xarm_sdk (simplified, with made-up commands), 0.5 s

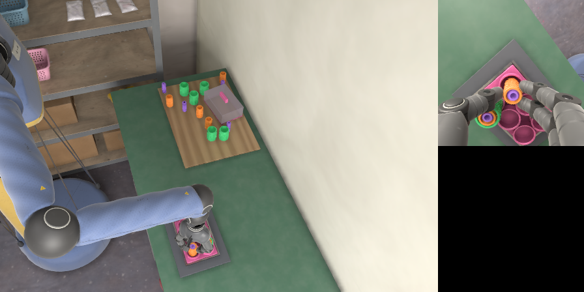R 538 -741 940, -4 0 -100, -68 74 2, 23, tips 0 -24 176, 15 23 178, -15 21 177. Camera 334 -1280 2363, 26 53 -81, 92 -38 5
arm.set_servo_cartesian([537.9, -741.5, 940.1, 178.6, -1.9, -137.3])
arm.set_gripper_position(129)
arm.move_thumb(0.0, -23.7, 176.4)
arm.move_index(15.2, 22.6, 178.2)
arm.move_middle(-15.2, 21.3, 177.4)

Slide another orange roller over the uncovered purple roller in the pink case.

arm.set_servo_cartesian([539.0, -739.8, 957.8, 179.2, -0.9, -136.9])
arm.set_gripper_position(298)
arm.move_thumb(0.0, -39.0, 176.4)
arm.move_index(15.2, 37.7, 178.1)
arm.move_middle(-15.2, 37.5, 177.4)
